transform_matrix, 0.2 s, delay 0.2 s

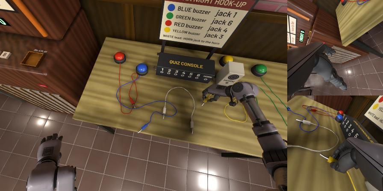R 429 -469 45, -11 13 -99, 83 56 -2, 10, tips 15 34 124, 22 59 125, 5 59 125, -12 41 58, -27 37 54. L 330 377 131, 4 40 -92, -100 7 -2, 96, tips 15 12 123, 26 -105 124, 5 -106 125, -16 -106 122, -40 -102 103. Base. Camera 217 -14 819, 39 -9 -92, -24 -97 0
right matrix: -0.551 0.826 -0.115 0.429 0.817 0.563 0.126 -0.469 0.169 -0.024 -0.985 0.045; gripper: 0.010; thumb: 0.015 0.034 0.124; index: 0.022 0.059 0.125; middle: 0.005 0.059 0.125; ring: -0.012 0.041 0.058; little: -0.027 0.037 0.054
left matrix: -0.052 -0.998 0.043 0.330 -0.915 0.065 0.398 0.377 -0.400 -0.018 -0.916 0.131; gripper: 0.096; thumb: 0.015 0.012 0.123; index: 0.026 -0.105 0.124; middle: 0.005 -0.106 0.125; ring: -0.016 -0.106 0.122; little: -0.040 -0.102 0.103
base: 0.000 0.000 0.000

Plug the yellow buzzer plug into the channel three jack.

right matrix: 0.004 0.993 -0.119 0.451 0.986 0.016 0.167 -0.425 0.167 -0.118 -0.979 0.068; gripper: 0.000; thumb: 0.018 0.062 0.112; index: 0.021 0.044 0.119; middle: 0.005 0.045 0.119; ring: -0.012 0.042 0.056; little: -0.027 0.039 0.052
left matrix: -0.052 -0.998 0.043 0.329 -0.915 0.065 0.398 0.377 -0.400 -0.018 -0.916 0.131
